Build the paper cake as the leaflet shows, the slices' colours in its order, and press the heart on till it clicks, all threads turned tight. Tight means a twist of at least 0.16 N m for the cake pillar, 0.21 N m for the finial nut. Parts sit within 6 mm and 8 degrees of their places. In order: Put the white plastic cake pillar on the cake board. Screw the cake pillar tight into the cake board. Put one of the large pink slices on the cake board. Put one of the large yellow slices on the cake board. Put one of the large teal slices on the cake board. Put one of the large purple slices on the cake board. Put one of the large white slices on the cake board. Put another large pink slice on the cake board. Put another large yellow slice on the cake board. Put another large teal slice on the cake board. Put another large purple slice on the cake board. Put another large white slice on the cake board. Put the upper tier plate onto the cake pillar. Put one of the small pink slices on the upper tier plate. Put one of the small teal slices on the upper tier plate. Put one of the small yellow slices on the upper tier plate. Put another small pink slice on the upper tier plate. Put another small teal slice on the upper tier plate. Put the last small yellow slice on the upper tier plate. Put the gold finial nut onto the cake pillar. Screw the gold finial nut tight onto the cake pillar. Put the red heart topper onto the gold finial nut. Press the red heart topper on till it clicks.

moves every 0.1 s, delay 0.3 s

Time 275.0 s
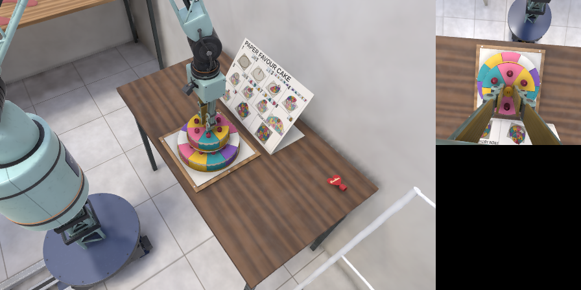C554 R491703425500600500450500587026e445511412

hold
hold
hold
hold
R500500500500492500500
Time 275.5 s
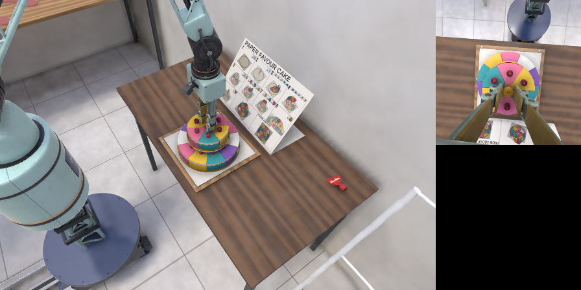C554 R492703425500600500450500587036e445511412

R500500500500481500500
R500500500500470500500
R500500500500463500500
R500500500500460500500
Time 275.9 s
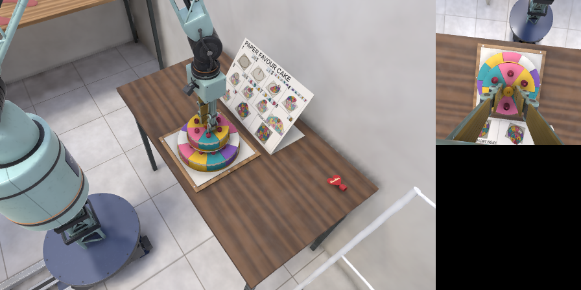C554 R492703425500600500439500580036e445511412

R500500500500460500500
R500500500500460500500
R500500500500459500500
R500500500500459500500
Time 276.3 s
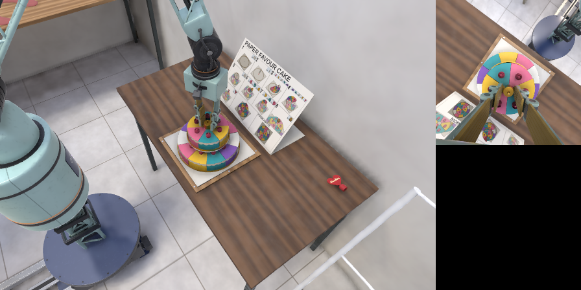C554 R492703425500600500406500534036e445511412

R500500500500459500500
R500500500500459500500
R500500500500459500500
R500500500500459500500
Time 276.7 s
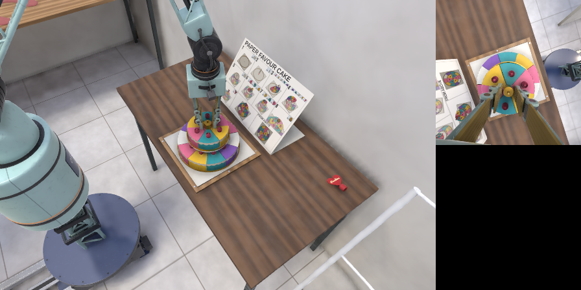C554 R491703425500600500403500474036e445511412

R500500500500459500500
R500500500500459500500
R500500500500460500500
R500500500500460500500
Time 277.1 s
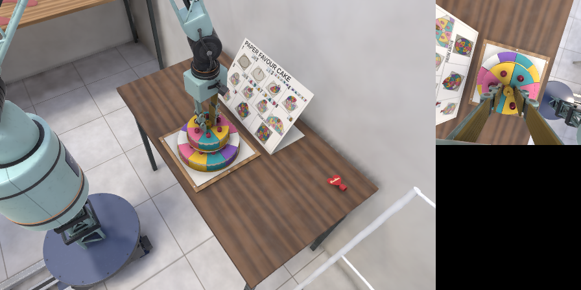C554 R491703425500600500436500423036e445511412

R500500500500459500500
R500500500500459500500
R500500500500460500500
R500500500500461500500
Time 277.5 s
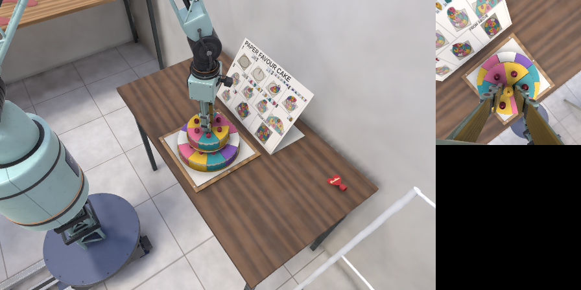C554 R491703425500600500491500400036e445511412

R500500500500468500500
R500500500500477500500
R500500500500488500500
hold
